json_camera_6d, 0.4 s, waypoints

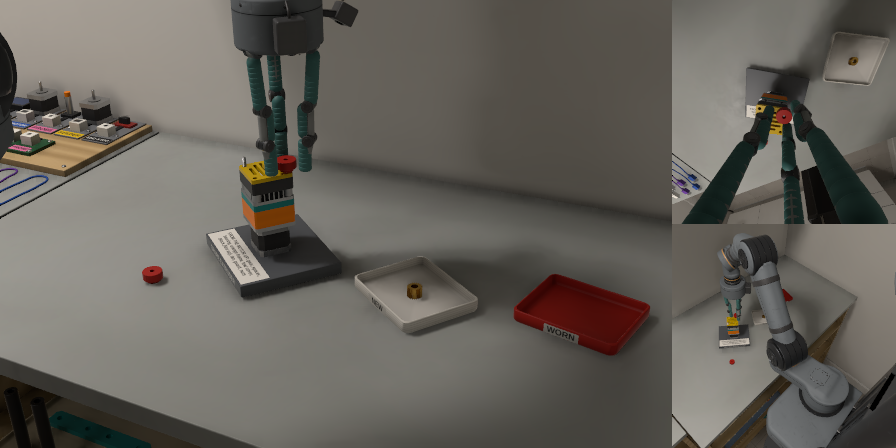R -60 -78 1015, 3 89 45, 97 9 -23, 31. Base. Camera 535, -3 -89 -46
{"arm": {"position": [-0.060, -0.078, 1.015], "rotation": [0.247, -0.446, 0.860, 0.969, 0.088, -0.232], "gripper": 0.031}, "base": [0.000, 0.000, 0.000]}

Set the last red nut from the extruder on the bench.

{"arm": {"position": [-0.060, -0.079, 1.016], "rotation": [0.318, -0.432, 0.844, 0.948, 0.119, -0.296], "gripper": 0.015}, "base": [0.000, 0.000, 0.000]}
